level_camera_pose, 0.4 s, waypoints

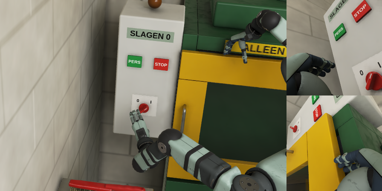R 408 667 1712, 0 100 0, -64 0 77, 81, tips 13 -10 103, 18 89 104, 3 90 105, -11 90 102. L 66 974 1692, -5 23 97, 44 88 -19, 81, tips 12 10 103, 18 -87 105, 3 -90 105, -10 -90 102. Camera 2073, 3 45 89, 100 -8 0
R602667678500600500436500577081t500500500i500500500m500500500r500500500 L517743673495523597544588481081t500500500i500500500m500500500r500500500

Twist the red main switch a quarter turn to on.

done
